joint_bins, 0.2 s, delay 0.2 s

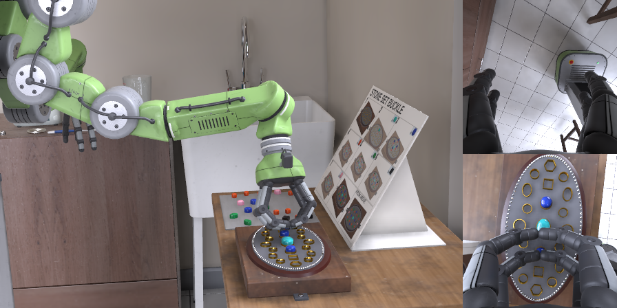R joints 33 -23 75 46 120 111 -53, 384 -512 60, -13 -40 -91, -95 30 0, 0, tips 18 -8 131, 18 6 131, -18 7 131, -18 -7 131. L joints 49 -38 66 85 62 -150 103, 277 427 87, 0 0 -100, 0 -100 0, 126, tips 18 74 147, 18 -74 147, -18 -74 147, -18 74 147. Torso joints 766. Base. Camera -367 -1688 541, 46 86 -23, 87 -48 -4

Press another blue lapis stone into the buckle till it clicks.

129 130 125 127 129 125 129 0 128 128 127 128 126 127 128 126 127 128 130 127 128 128 128 128 128 128 129 255 128 128 128 128 128 128 128 128 128 128 128 128 128 128 128 128
